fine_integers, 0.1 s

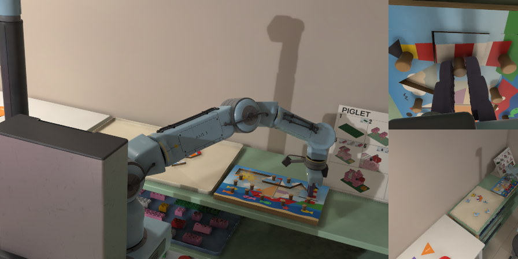R 623 -417 39, -1 1 -100, -97 -26 1, 13. Base. Camera -910 -550 859, 86 31 -39, 37 -93 7
62331,-41670,3936,24913,-19126,-166,1311,0,0,0

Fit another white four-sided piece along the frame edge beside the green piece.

62317,-41723,3701,24915,-19129,-171,1016,0,6,-1
